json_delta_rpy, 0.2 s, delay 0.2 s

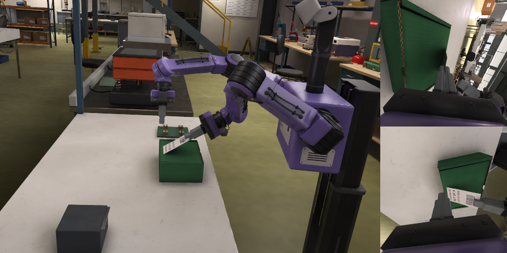R 610 -42 176, -5 27 -96, -98 -18 0, 0. L 495 14 140, 83 15 -53, 52 9 85, 0. Base. Camera 399 1256 626, 7 -94 -33, -99 -10 7

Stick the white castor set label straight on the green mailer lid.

{"right": {"position": {"x": -14.9, "y": 20.5, "z": -20.2}, "rotation": {"roll": -5.2, "pitch": -0.9, "yaw": 0.0}}, "left": {"position": {"x": -2.7, "y": -1.2, "z": -11.0}}}
